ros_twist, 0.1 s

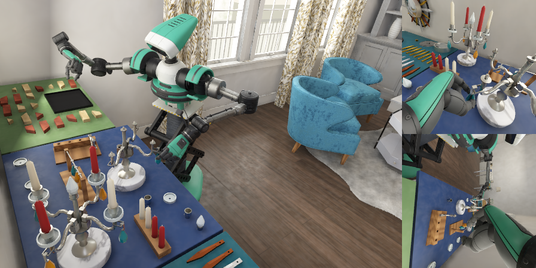R 499 -301 319, 58 27 -77, -40 92 2, 14, tips 15 26 124, 15 67 126, 6 43 74, -10 41 66, -21 39 59. L 560 345 165, 26 -65 -72, -93 -38 0, 5, tips 15 -33 124, 15 -61 125, 7 -45 63, -10 -42 56, -22 -42 51. Base. Camera 1303 982 891, -73 -43 -52, -56 83 9

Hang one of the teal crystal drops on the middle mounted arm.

right_twist: {linear: {x: 0.000, y: 0.000, z: 0.000}, angular: {x: 0.00, y: 0.00, z: 0.00}}
right_gripper: {position: 0.014}
right_thumb: {thumb_x: 0.000, thumb_y: 0.000, thumb_z: 0.000}
right_index: {index_x: 0.000, index_y: 0.000, index_z: 0.000}
right_middle: {middle_x: 0.000, middle_y: 0.000, middle_z: 0.000}
right_ring: {ring_x: 0.000, ring_y: 0.000, ring_z: 0.000}
right_little: {little_x: 0.000, little_y: 0.000, little_z: 0.000}
left_twist: {linear: {x: -0.001, y: 0.001, z: -0.023}, angular: {x: 0.00, y: 0.00, z: 0.00}}
left_gripper: {position: 0.000}
left_thumb: {thumb_x: 0.000, thumb_y: 0.000, thumb_z: 0.000}
left_index: {index_x: 0.000, index_y: 0.000, index_z: 0.000}
left_middle: {middle_x: 0.000, middle_y: 0.000, middle_z: 0.000}
left_ring: {ring_x: 0.000, ring_y: 0.000, ring_z: 0.000}
left_little: {little_x: 0.000, little_y: 0.000, little_z: 0.000}
cmd_vel: {linear: {x: 0.000, y: 0.000}, angular: {z: 0.00}}
